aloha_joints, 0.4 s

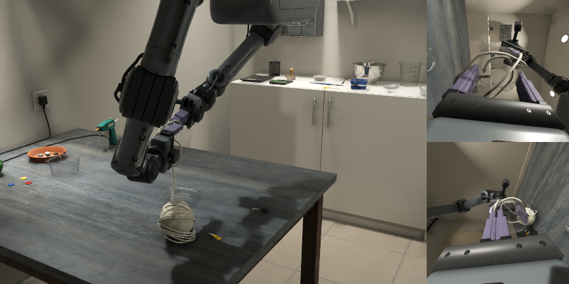R joints 43 43 -101 100 -5 31 -78, 281 25 253, -15 98 -16, 37 -10 -92, 3. L joints -11 41 -42 91 -30 44 -98, 250 64 210, 22 -97 5, -18 1 98, 80. Torso joints 608. Base. Camera -529 1090 592, 51 -81 -29, -85 -53 -2
[-0.189, 0.717, -0.742, 1.596, -0.522, 0.766, -1.718, 0.85, 0.749, 0.754, -1.768, 1.740, -0.081, 0.546, -1.370, 0.03, 0.608, 0.000, 0.000, 0.000]

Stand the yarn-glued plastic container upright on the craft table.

[-0.189, 0.717, -0.742, 1.596, -0.522, 0.766, -1.718, 0.82, 0.750, 0.760, -1.769, 1.740, -0.082, 0.550, -1.372, 0.14, 0.608, 0.000, 0.000, 0.000]
